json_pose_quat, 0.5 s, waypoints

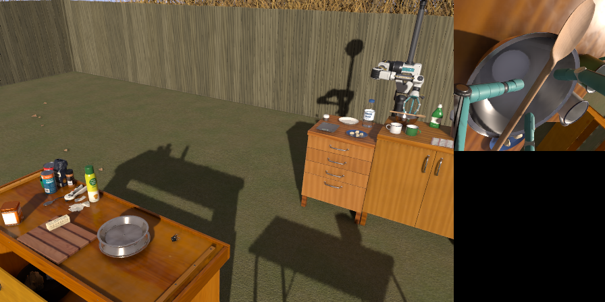R 497 126 1080, 53 -1 -85, 85 -1 53, 57, tips 0 -16 199, 38 22 199, -38 22 199. Base. Camera 3886 277 2081, -77 -47 -42, -52 85 1
{"arm": {"position": [0.497, 0.126, 1.080], "rotation": [0.197, 0.684, 0.676, 0.192], "gripper": 0.057, "thumb": [0.000, -0.016, 0.199], "index": [0.038, 0.022, 0.199], "middle": [-0.038, 0.022, 0.199]}, "base": [0.000, 0.000, 0.000]}

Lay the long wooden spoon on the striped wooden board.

{"arm": {"position": [0.505, 0.126, 1.066], "rotation": [0.197, 0.682, 0.677, 0.193], "thumb": [0.000, -0.015, 0.200]}}
